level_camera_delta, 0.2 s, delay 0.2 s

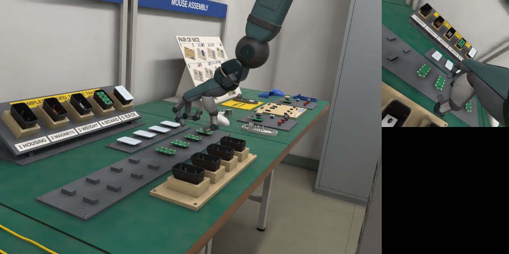R 28 249 847, -4 100 -3, -86 -2 50, 33, tips 15 13 109, 16 80 110, 7 43 74. Base. Camera 310, 2 28 96, 100 -8 0

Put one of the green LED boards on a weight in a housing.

R477526537506497500501t499500500i500500500m500500500 B500500500
